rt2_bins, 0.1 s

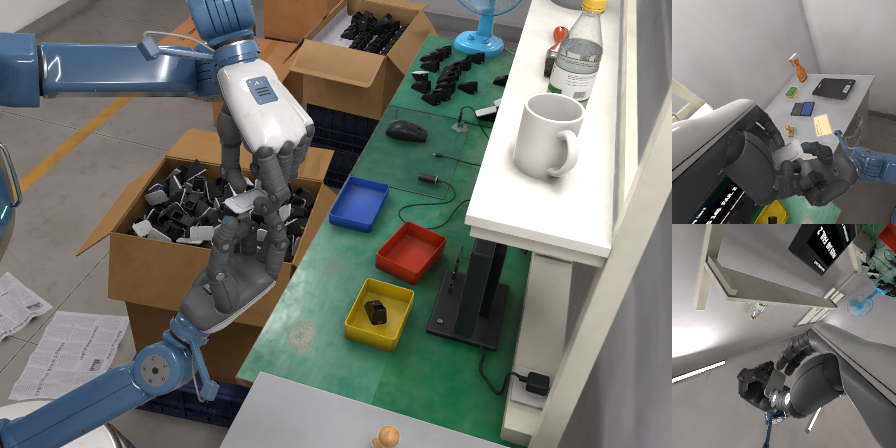R 596 -106 445, 9 9 99, 79 61 -12, 39, tips 21 36 177, 33 97 178, 9 97 178, -14 57 94, -31 56 85. L 603 -96 475, -8 -8 -99, -61 79 -2, 16, tips 24 -39 155, 24 -91 157, 9 -63 92, -14 -60 81, -31 -59 74. Camera 655 -885 1091, 7 77 -64, 100 -6 4

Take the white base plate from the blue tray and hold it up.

0 128 128 128 128 128 128 181 128 128 128 128 128 128 128 128 128 128 128 128 128 128 128 127 127 126 128 128 128 253 128 128 128 128 128 128 128 128 128 128 128 128 128 128 128
